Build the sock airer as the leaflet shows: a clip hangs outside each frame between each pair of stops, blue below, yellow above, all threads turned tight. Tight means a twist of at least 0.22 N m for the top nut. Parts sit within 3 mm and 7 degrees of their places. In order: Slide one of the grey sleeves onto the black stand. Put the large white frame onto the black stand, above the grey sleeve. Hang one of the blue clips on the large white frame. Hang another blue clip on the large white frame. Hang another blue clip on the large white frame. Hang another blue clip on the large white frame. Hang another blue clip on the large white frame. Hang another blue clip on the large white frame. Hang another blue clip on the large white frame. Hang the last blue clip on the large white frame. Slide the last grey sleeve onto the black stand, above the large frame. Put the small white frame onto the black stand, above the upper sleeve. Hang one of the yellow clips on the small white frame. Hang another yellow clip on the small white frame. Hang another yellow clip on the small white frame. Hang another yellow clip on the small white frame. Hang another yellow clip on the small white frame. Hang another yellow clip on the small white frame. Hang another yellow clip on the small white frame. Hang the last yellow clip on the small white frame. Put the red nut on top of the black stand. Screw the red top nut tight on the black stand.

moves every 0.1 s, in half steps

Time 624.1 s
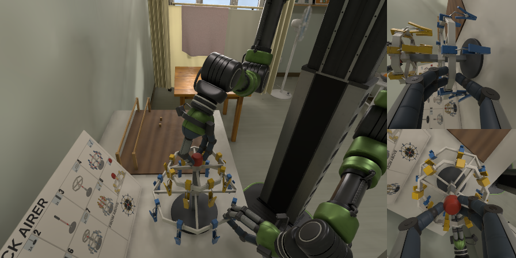C535 R506599357500600500571500570022t500480645i512519646m488519646e559574441 L531635335428526565519597483010t500514645i512487646m488487646e624574361

L508498507500494500500
L508498507500492500500
hold
hold
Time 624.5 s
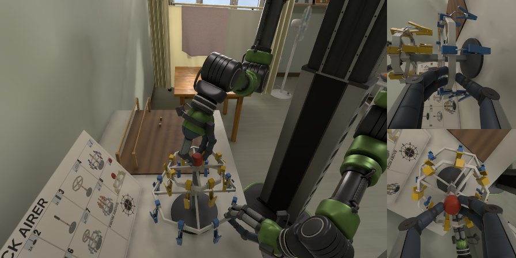C535 R506599357500600500571500570022t500480645i512519646m488519646e559574441 L532635336426526562520597484010t500514645i512487646m488487646e626575364

L503498503
hold
hold
hold
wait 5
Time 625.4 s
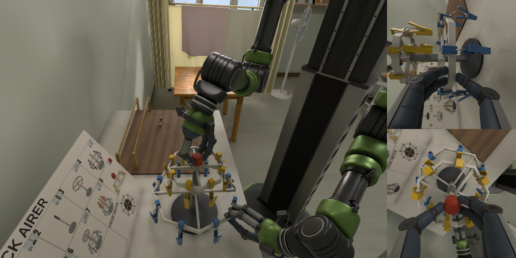C535 R506599357500600500571500570022t500480645i512519646m488519646e559574441 L532635336425525562520597484010t500514645i512487646m488487646e626575364

hold
hold
hold
hold
Rt500521491i500485494m500482493
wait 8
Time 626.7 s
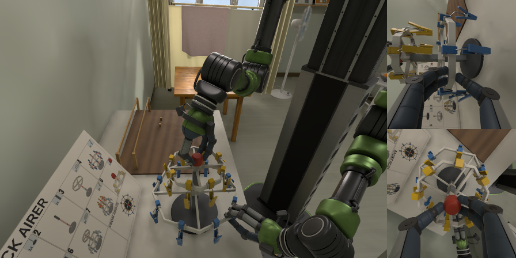C535 R506599357500600500571500570022t500479645i512519646m488519646e559574441 L532635336426525562520597484010t500514645i512487646m488487646e626575364

hold
hold
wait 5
L503498503498498501500
L505498506498496501500
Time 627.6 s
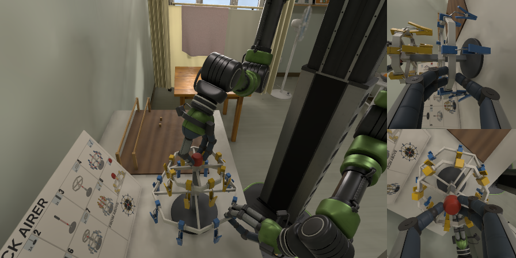C535 R506599357500600500571500570022t500479645i512519646m488519646e559574441 L532635336425525561520597484010t500514645i512487646m488487646e627575364

hold
hold
hold
hold
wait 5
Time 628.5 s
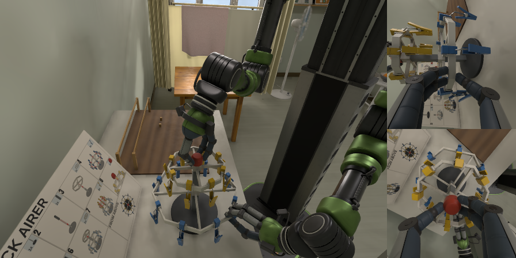C535 R506599357500600500571500570022t500479645i512519646m488519646e559574441 L533635336424525560520597484010t500514645i512487646m488487646e628576365

hold
hold
hold
hold
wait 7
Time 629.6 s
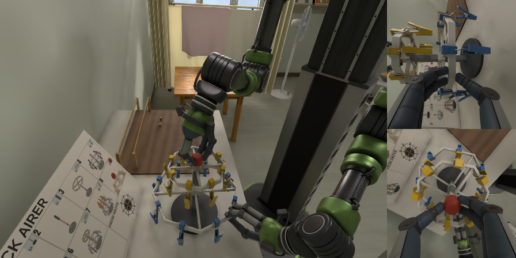C535 R506599357500600500571500570022t500479645i512519646m488519646e559574441 L533635336424525560520597484010t500514645i512487646m488487646e628576365

hold
hold
hold
hold
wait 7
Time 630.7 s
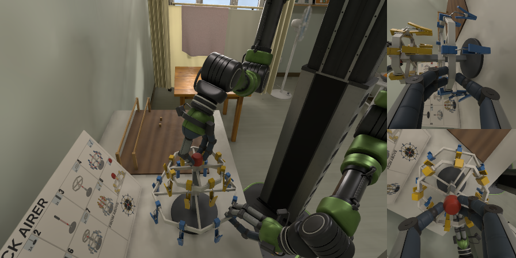C535 R506599357500600500571500570022t500479645i512519646m488519646e559574441 L533635336424525560520597484010t500514645i512487646m488487646e628576365

hold
hold
hold
hold
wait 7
